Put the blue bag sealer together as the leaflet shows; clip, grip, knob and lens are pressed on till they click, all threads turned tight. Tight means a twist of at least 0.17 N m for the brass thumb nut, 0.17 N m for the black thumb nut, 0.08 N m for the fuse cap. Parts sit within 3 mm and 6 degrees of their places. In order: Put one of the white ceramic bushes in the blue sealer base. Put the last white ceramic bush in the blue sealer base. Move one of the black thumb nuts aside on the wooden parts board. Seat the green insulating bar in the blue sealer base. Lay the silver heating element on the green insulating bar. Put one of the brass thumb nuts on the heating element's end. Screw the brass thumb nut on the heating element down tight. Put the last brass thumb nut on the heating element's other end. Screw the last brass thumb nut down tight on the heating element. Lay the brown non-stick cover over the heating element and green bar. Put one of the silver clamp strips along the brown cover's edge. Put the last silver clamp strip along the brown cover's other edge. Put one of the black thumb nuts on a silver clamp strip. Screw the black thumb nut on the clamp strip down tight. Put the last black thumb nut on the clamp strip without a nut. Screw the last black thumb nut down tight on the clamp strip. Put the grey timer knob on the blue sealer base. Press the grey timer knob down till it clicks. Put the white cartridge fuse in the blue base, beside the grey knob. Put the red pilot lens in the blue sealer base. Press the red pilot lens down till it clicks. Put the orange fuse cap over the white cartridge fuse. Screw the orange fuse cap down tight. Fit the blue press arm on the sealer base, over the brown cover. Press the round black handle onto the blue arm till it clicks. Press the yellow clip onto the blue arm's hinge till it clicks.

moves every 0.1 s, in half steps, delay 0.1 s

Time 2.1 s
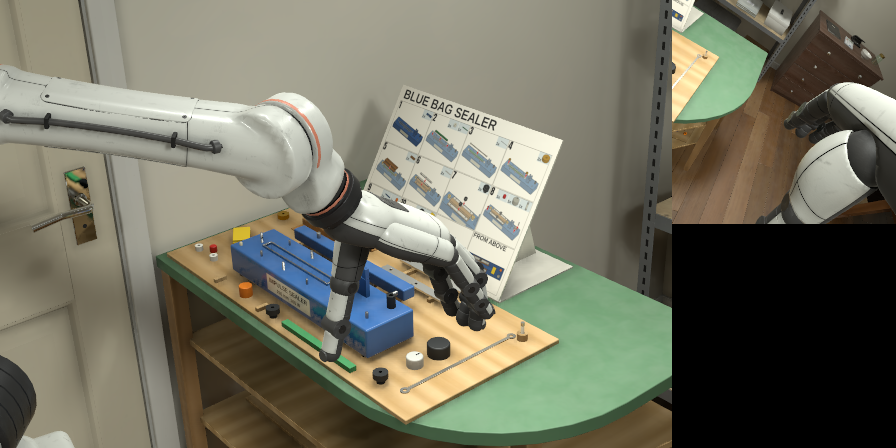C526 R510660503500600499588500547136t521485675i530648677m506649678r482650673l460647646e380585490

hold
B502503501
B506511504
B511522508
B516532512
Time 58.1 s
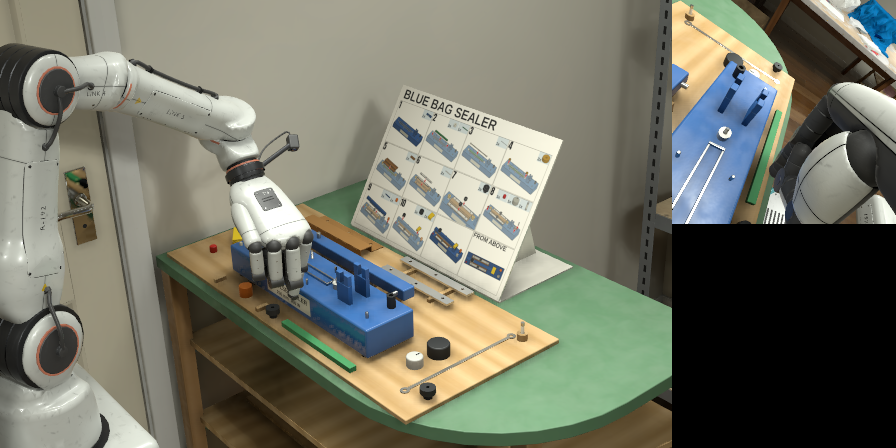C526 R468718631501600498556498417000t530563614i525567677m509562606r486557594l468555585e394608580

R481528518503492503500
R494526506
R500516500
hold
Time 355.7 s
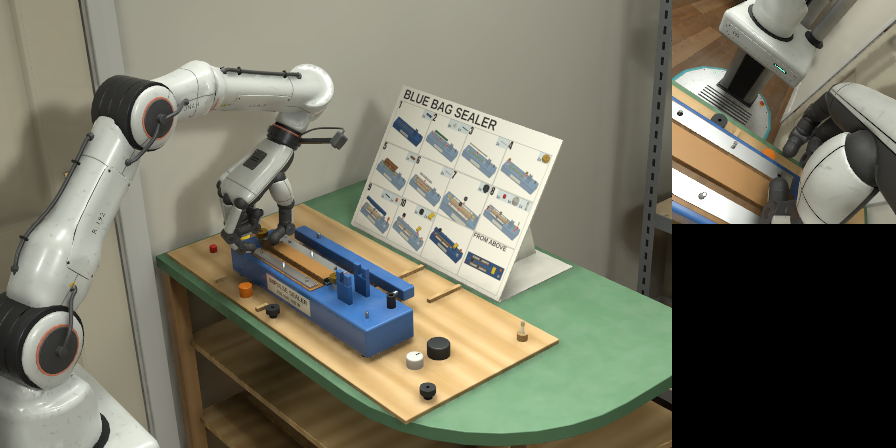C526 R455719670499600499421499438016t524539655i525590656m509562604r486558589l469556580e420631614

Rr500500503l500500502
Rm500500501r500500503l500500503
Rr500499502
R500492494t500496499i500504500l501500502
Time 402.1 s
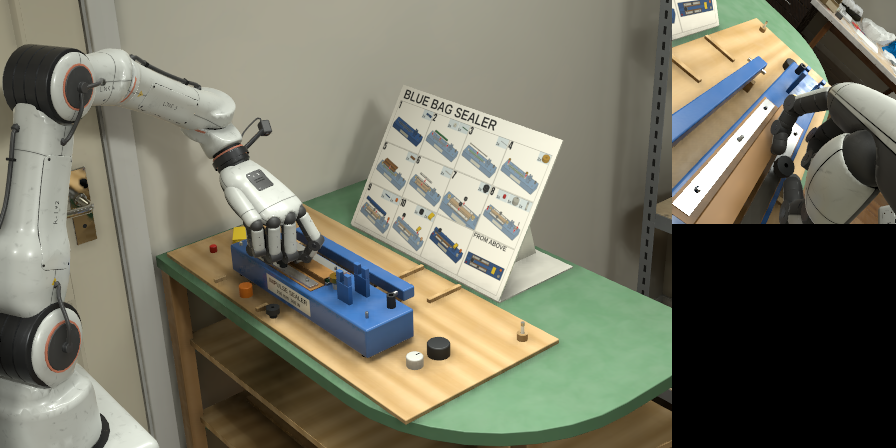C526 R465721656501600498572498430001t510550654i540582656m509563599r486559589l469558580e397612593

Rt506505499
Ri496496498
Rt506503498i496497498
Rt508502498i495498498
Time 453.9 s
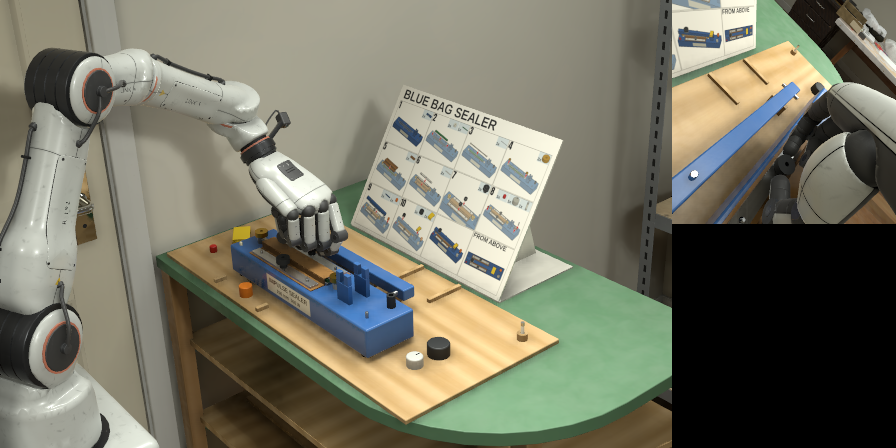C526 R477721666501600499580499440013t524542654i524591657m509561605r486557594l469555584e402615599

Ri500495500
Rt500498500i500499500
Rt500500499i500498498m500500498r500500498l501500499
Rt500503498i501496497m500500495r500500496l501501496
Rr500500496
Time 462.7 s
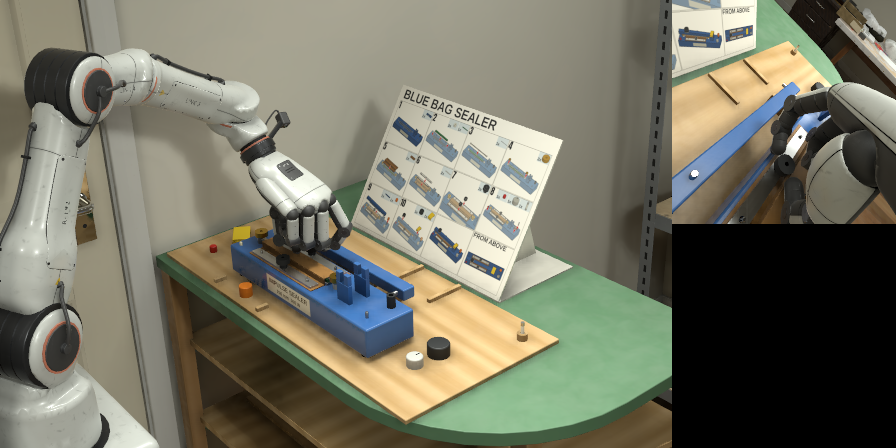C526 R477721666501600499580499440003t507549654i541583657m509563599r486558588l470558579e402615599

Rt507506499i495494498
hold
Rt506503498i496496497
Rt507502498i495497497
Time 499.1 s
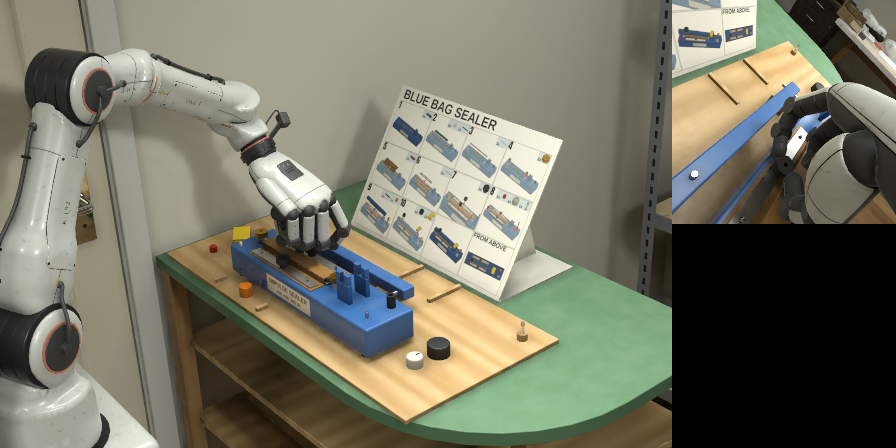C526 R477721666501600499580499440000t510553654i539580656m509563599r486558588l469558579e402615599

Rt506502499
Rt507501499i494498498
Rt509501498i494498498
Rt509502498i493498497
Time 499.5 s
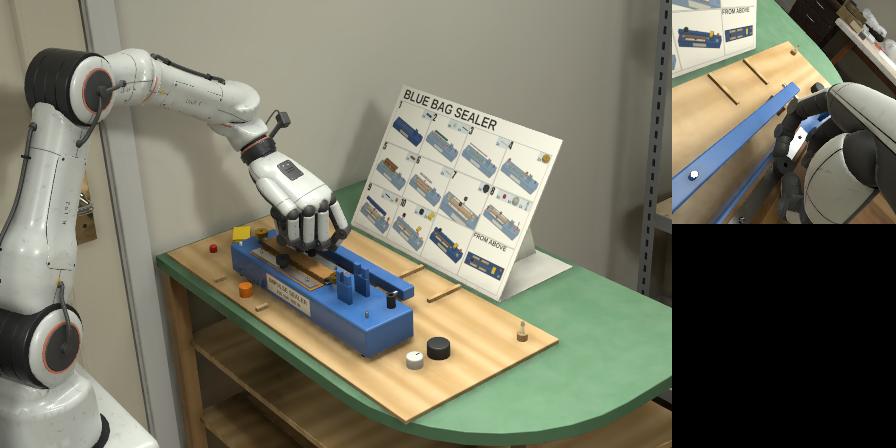C526 R477721666501600499580499440003t514550654i534584657m509563599r486558588l469558579e402615599

Rt509503498i494496498
Rt509504498i495496498
Ri496495498
Rt504498500i497501500
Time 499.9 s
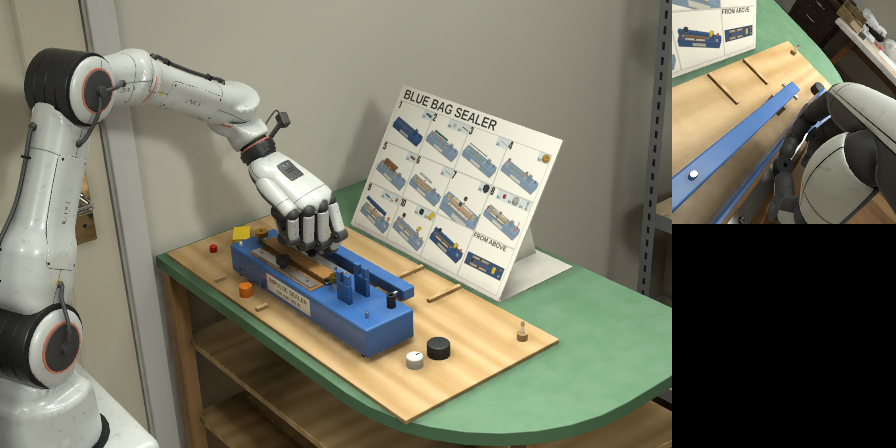C526 R477721666501600499580499440007t522547654i526586657m509563599r486558588l469558579e402615599

Rt502495500i499504500
Rt501495500i500505500
Rt497496500i504503500
Rt490500500i509500500
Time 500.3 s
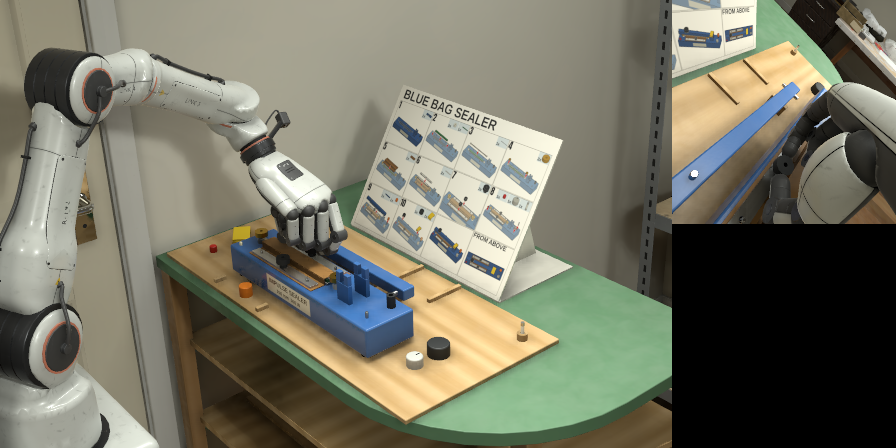C526 R477721666501600499580499440015t523541654i526591657m509563599r486558588l469558579e402615599

Rt485505500i513495500
Rt486507500i512493500
Rt493507499i507493499
Rt500507499i500493498
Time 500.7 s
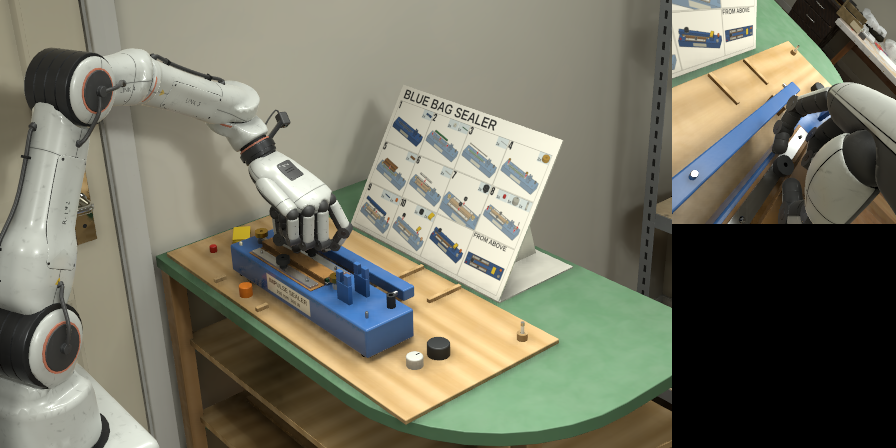C526 R477721666501600499580499440005t507548654i541584657m509563599r486558588l469558579e402615599

Rt505508499i496492498
Rt506508499i495493498
Rt505504499i496495498
Rt506502499i496497498
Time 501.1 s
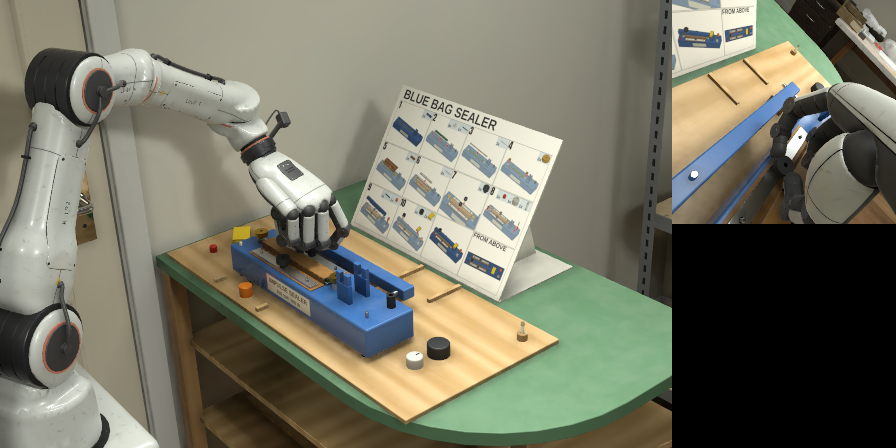C526 R477721666501600499580499440000t510553654i539580656m509563599r486558588l469558579e402615599

Rt507501499i495497498
Rt508501498i494498497
Rt509502498i493498497
Rt510502498i493497497
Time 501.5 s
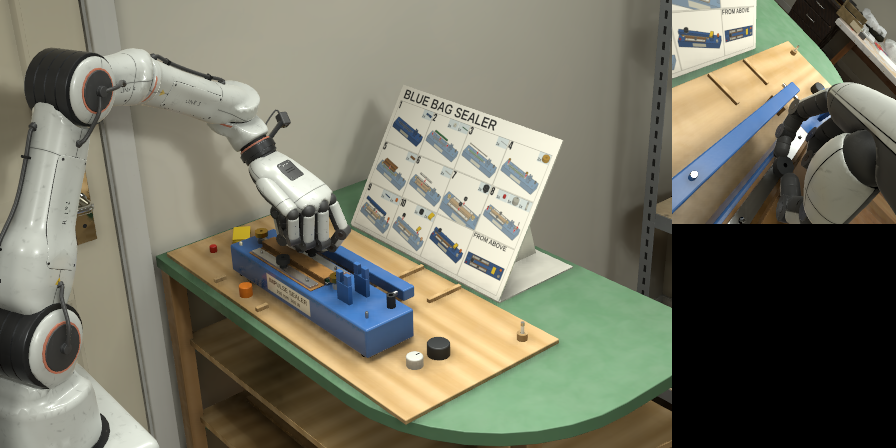C526 R477721666501600499580499440004t515549654i533584657m509563599r486558588l469558579e402615599

Rt510503498i494496497
Rt509505498i496495498
Ri498494498
Rt502497500i498502500
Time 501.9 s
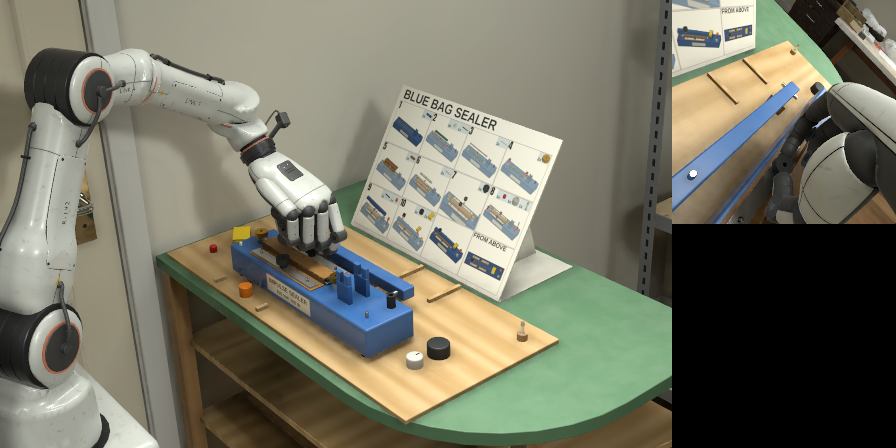C526 R477721666501600499580499440008t523546654i526587657m509563599r486558588l469558579e402615599

Rt501494500i499505500
Rt499495500i502504500
Rt493498500i507501500
Rt487503500i512497500
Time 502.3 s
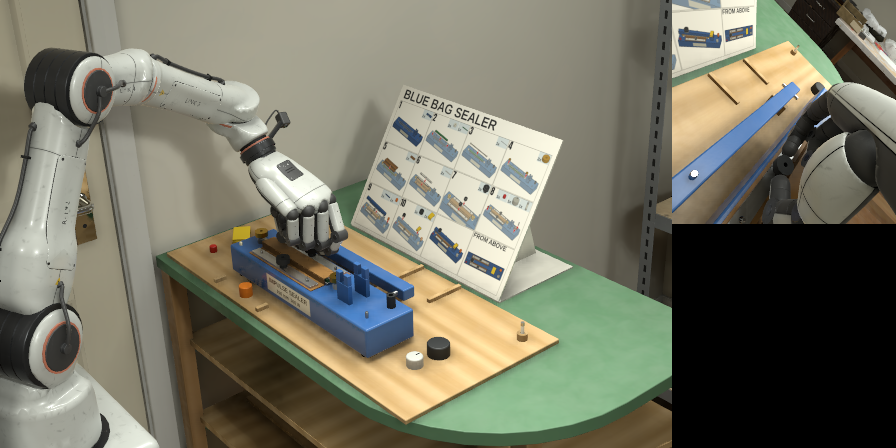C526 R477721666501600499580499440015t522541654i528591657m509563599r486558588l469558579e402615599

Rt485507500i514494500
Rt490508500i509493500
Rt497507500i502493499
Rt503507499i496492498
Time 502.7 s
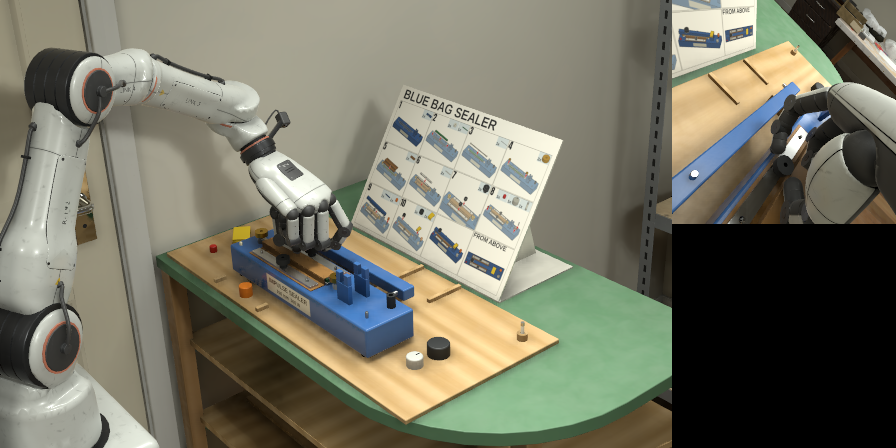C526 R477721666501600499580499440003t507549654i541583657m509563599r486558588l469558579e402615599

Rt506508498i495492497
Rt506505499i496494498
Rt506503499i496496498
Rt507502499i495496498
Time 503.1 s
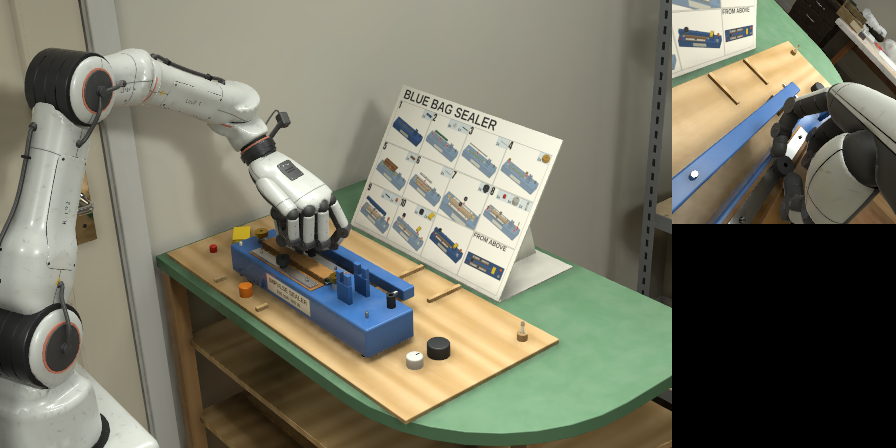C526 R477721666501600499580499440000t510552654i539581657m509563599r486558588l469558579e402615599

Rt508502498i494497497
Rt509502498i494497497
Rt509503498i493497497
Rt509503498i494496497
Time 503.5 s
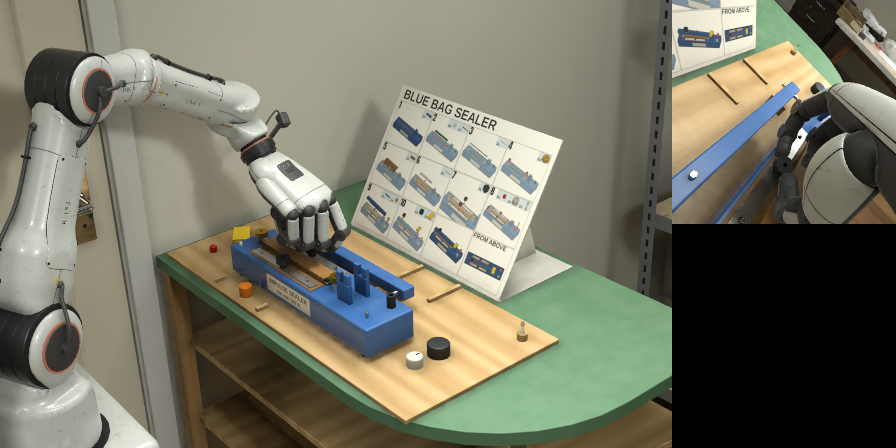C526 R477721666501600499580499440004t516548654i533585657m509563599r486558588l469558579e402615599

Rt508504497i494495497
Rt507505497
Rt503498500i498501500
Rt501495500i500505500
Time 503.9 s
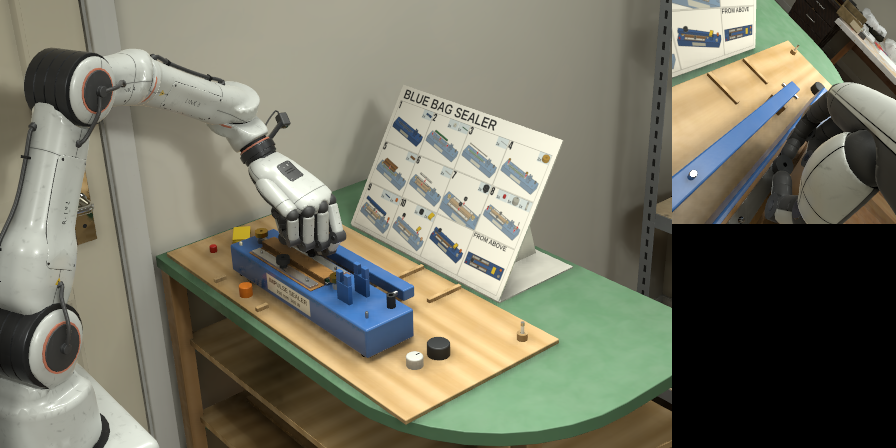C526 R477721666501600499580499440007t524547654i525586657m509563599r486558588l469558579e402615599

Rt499494500
Rt495496500i504503500
Rt489501500i510499500
Rt485505500i514495500
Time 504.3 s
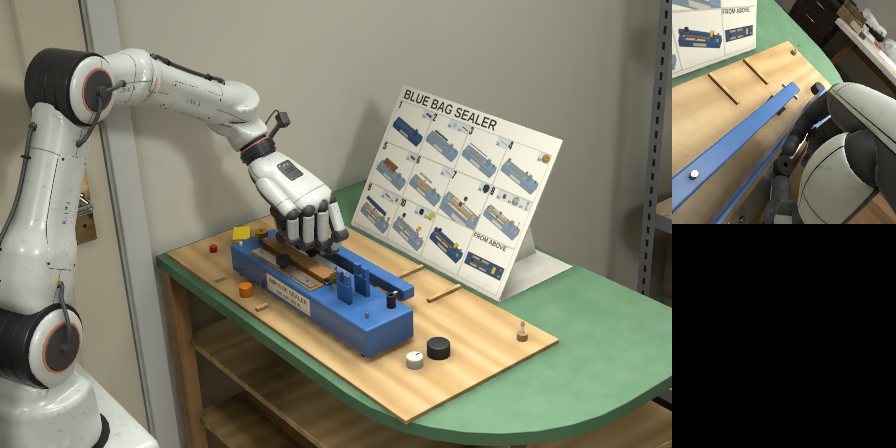C526 R477721666501600499580499440015t521541654i528591657m509563599r486558588l469558579e402615599

Rt487507500i512493500
Rt494507500i505493499
Rt501508499i499493498
Rt505508499i495492498
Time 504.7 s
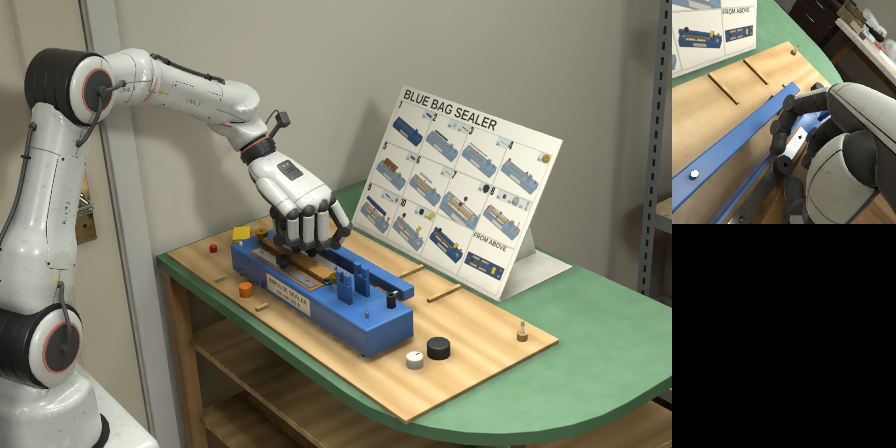C526 R477721666501600499580499440003t507549654i541583656m509563599r486558588l469558579e402615599

Rt506506499
Rt505503500i496496499
Rt506502499i496497498
Rt507501498i495497497
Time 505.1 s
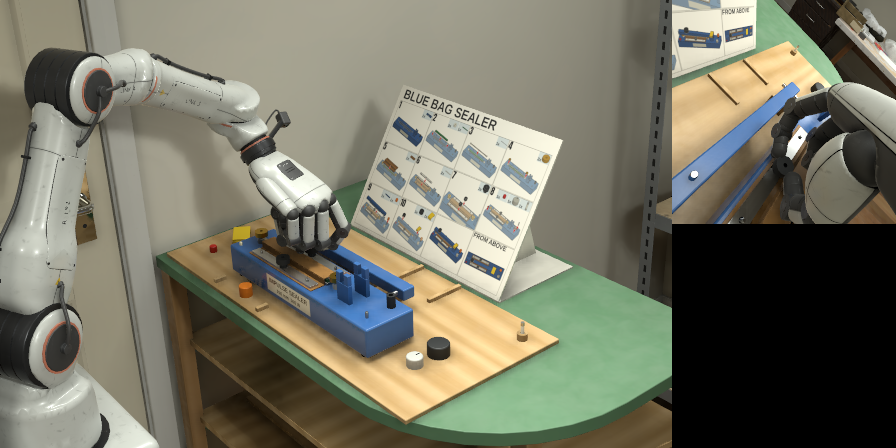C526 R477721666501600499580499440000t510553654i538581657m509563599r486558588l469558579e402615599

Rt508501498i494498497
Rt509501498i493498497
Rt510502498i494497497
Rt509503498i494496498
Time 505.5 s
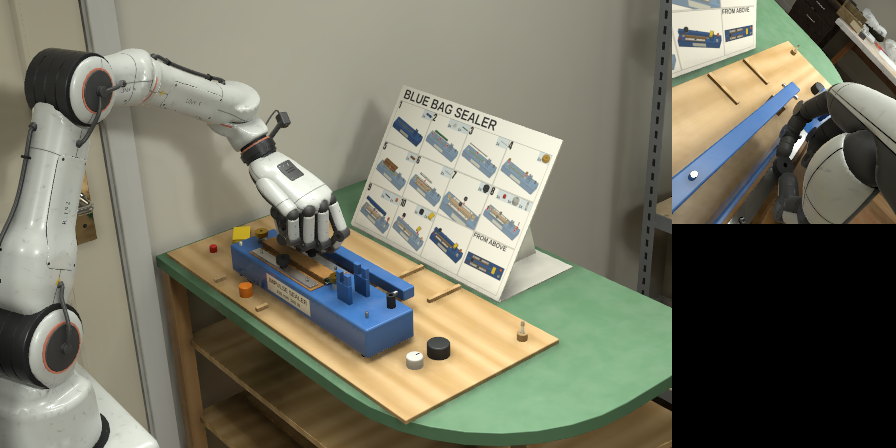C526 R477721666501600499580499440005t517548654i531585656m509563599r486558588l469558579e402615599

Rt508505498
Rt504505498
Rt502502499i499498499
Rt501497500i499503500
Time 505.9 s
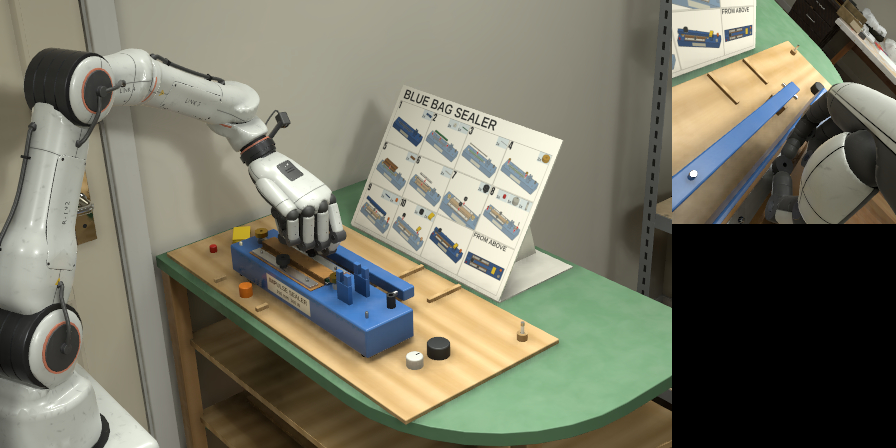C526 R477721666501600499580499440008t523546654i525586657m509563599r486558588l469558579e402615599

Rt502494500i500505500
Rt501495500
hold
hold
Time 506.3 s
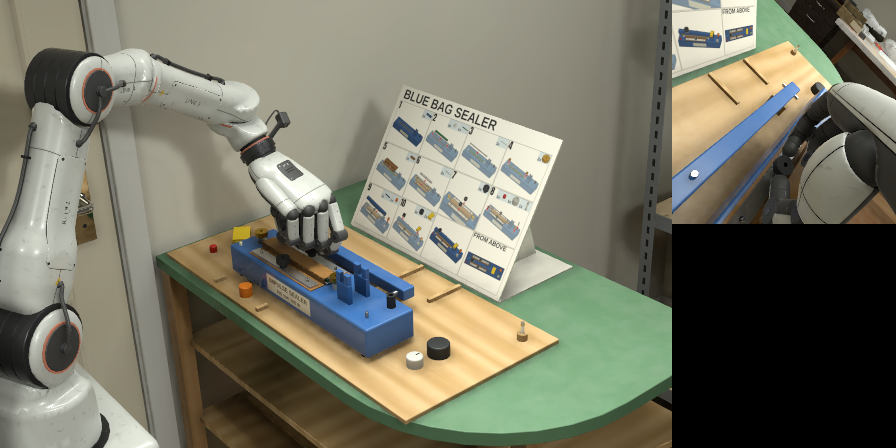C526 R477721666501600499580499440015t524541654i525591657m509563599r486558588l469558579e402615599

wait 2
Ri499501500m500499505r500500503l500499502
Rt500501501m500499507
Rt500503501i499499500r500499505l501498505
Rt500506501i500495500
Rt500505500
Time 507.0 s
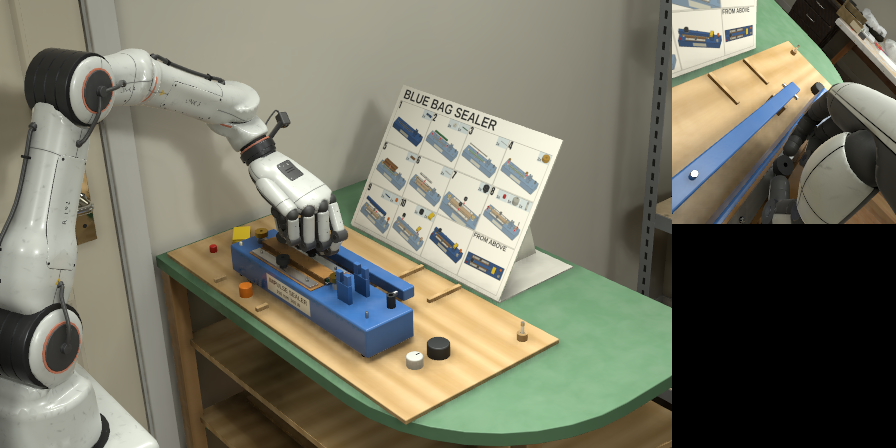C526 R477721666501600499580499440014t524542655i524592657m509562605r486557593l470556583e402615599

Ri501495500
Rt500497500i501494500
Rt500499499i500498499m500500499r500500499
Rt501502498i501497497m500500496r500501496l500501497
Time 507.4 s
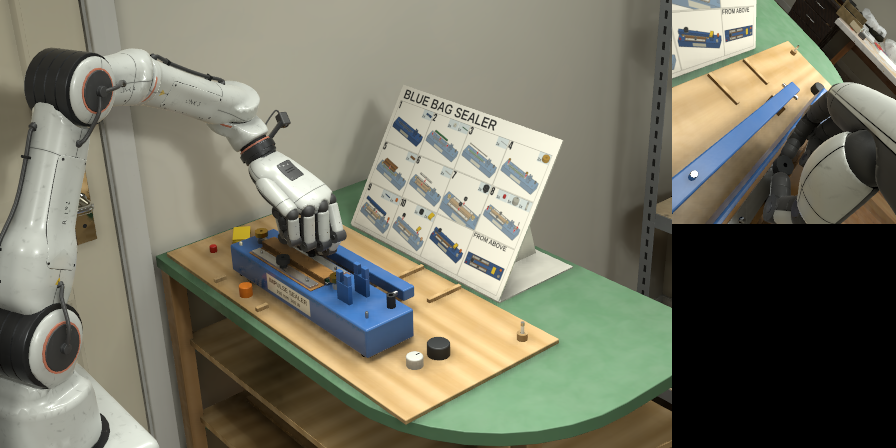C526 R477721666501600499580499440009t524544655i525587658m509562605r486557594l470555585e402615599

Rt501504498i501496497m500499495r500500496l501501496
Rm500500495r500500496
Rt500504499i500494498m500500495r499500496l501501496
Rm500500496r499500496
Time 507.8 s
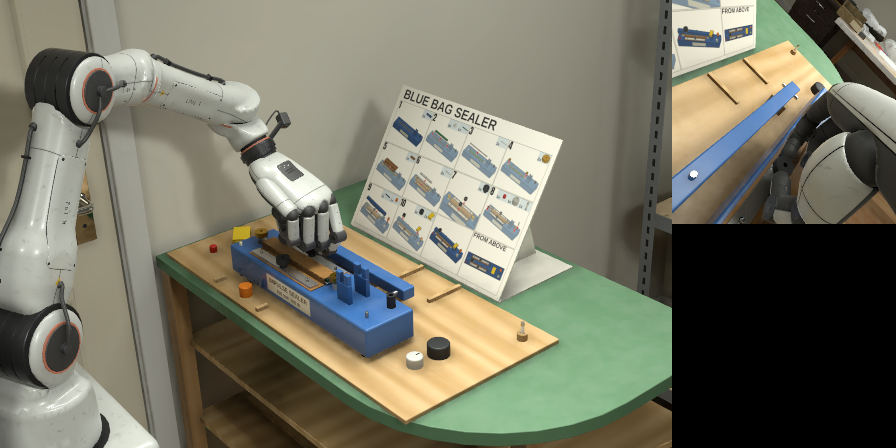C526 R477721666501600499580499440008t525546654i525586656m509562599r486557588l470556580e402615599

Rm500500496r500501496l500501497
Rm500500496r500501496l500501497
Rm500500496r500501496l500501497
Rm500500496r500501496l500501497
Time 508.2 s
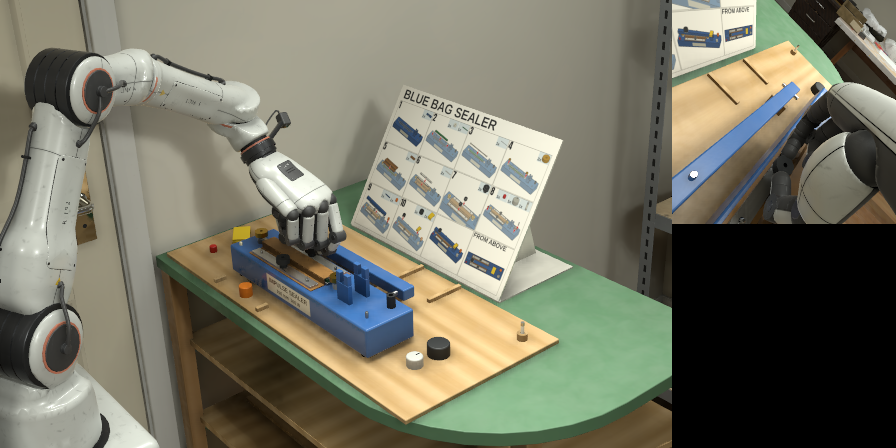C526 R477721666501600499580499440007t524546654i525586656m509562594r486558584l469558576e402615599

hold
Rm500501497r499502498l500501498
hold
hold
